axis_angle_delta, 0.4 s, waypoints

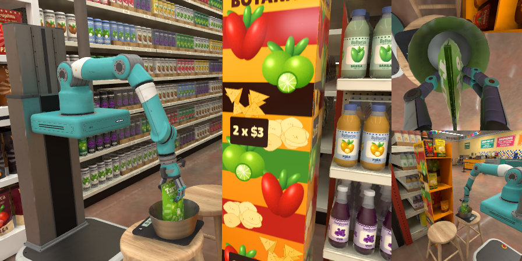R 534 -20 586, 15 0 -99, 99 -2 15, 34, tips 0 -34 122, 10 15 122, -10 15 122. Camera 1068 -825 1020, -47 86 -20, 88 48 -1

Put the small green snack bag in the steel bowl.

position: 0.0 0.0 -0.1; rotation: 0.04 -0.96 -0.26 0.1; gripper: 2.1; thumb: 0.0 0.1 0.0; index: 0.0 -0.1 0.0; middle: 0.0 -0.1 0.0
